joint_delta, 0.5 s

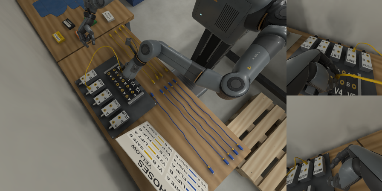R joints 20 71 -15 89 94 -46 51, 658 -399 146, 21 78 -59, 88 -41 -23, 10, tips 17 28 124, 25 65 125, 6 43 75, -13 40 67. L joints 69 29 -73 98 36 -68 140, 613 -137 135, 14 -67 -73, -82 -49 29, 0, tips 12 -37 123, 24 -57 125, 6 -45 63, -14 -43 57. Torso joints 631. Base. Camera 729 240 754, -18 -29 -94, -78 62 -5

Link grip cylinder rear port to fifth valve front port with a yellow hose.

R266526736502708432298501i500500500m500500500r500500500 L515419496387548555465500t505486496i499515495m500500500r500500500 T502 B500500500
